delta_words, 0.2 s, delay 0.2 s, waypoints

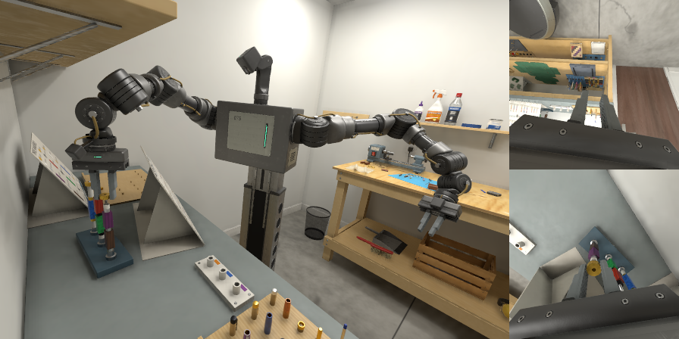R -367 264 558, 0 100 0, -97 0 -25, 24. L 635 366 708, -55 74 -38, 51 -7 -86, 22. Base. Camera 1341, 3 28 96, 100 -9 0

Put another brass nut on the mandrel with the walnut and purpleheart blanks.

R down 10 tipaway 0 close 7 L near 1 B500500500
